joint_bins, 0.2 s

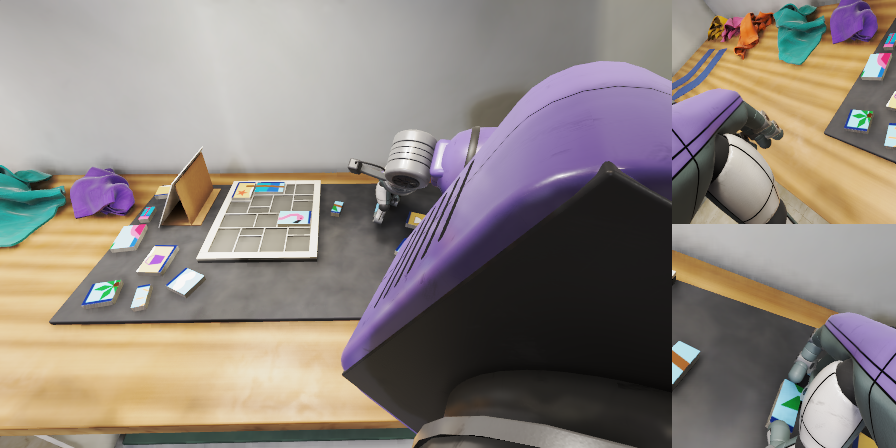R joints -37 60 63 124 38 -75 90, 325 -563 15, 16 2 -99, 26 -96 3, 23, tips 17 21 107, 17 74 108, 6 44 74, -10 40 66. L joints 121 14 -63 113 57 -115 81, 484 -31 206, 0 0 -100, -100 0 0, 96, tips 15 12 123, 21 -106 124, 4 -106 125, -13 -107 122. Torso joints 314. Base. Head -61 40. Camera 158 -74 404, 38 -67 -64, -87 -49 0

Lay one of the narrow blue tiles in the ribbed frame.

128 128 130 129 129 127 127 22 128 130 128 129 127 128 128 128 127 128 128 126 128 128 128 128 128 128 128 255 128 128 128 128 128 128 128 128 128 128 128 128 128 128 128 128 128 128
